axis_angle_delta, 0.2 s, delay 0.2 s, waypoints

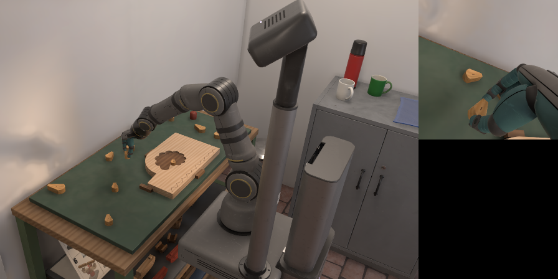R 543 -41 94, 7 12 -99, 88 -48 0, 15, tips 13 20 104, 12 56 106, 6 38 53. Base. Camera -278 924 948, 38 -76 -53, -87 -49 7

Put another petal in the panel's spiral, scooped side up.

position: -8.8 -6.8 -0.2; rotation: 0.03 0.00 1.00 4.9; gripper: 0.0; thumb: 0.0 0.7 -0.1; index: 0.1 -0.8 -0.2; middle: 0.0 0.0 0.0
base: 0.0 0.0 0.0
